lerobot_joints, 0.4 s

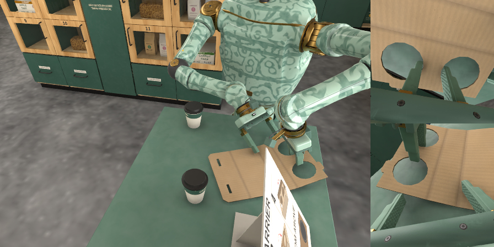R joints 75 1 -89 95 52 -46 -137, 433 235 21, 21 80 -56, 96 -29 -5, 100. L joints -49 130 42 107 -105 93 -21, 450 342 35, -22 19 -96, -63 -77 0, 34. Torso joints 230. Base. Camera 1121 464 666, -58 -51 -63, -64 77 -3
{"right_j1.pos": 74.7, "right_j2.pos": 1.4, "right_j3.pos": -89.1, "right_j4.pos": 94.6, "right_j5.pos": 52.0, "right_j6.pos": -46.4, "right_j7.pos": -137.1, "right_grip.pos": 91, "left_j1.pos": -49.1, "left_j2.pos": 130.2, "left_j3.pos": 41.8, "left_j4.pos": 106.7, "left_j5.pos": -104.6, "left_j6.pos": 92.8, "left_j7.pos": -21.3, "left_grip.pos": 31, "t1.pos": 230.5, "forward.pos": 0.0, "left.pos": 0.0, "turn_left.pos": 0.0}

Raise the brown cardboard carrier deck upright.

{"right_j1.pos": 67.2, "right_j2.pos": -4.1, "right_j3.pos": -85.0, "right_j4.pos": 94.1, "right_j5.pos": 38.3, "right_j6.pos": -62.0, "right_j7.pos": -117.7, "right_grip.pos": 91, "left_j1.pos": -50.1, "left_j2.pos": 144.3, "left_j3.pos": 38.3, "left_j4.pos": 95.2, "left_j5.pos": -99.5, "left_j6.pos": 105.7, "left_j7.pos": -30.5, "left_grip.pos": 19, "t1.pos": 230.1, "forward.pos": 0.0, "left.pos": 0.0, "turn_left.pos": 0.0}
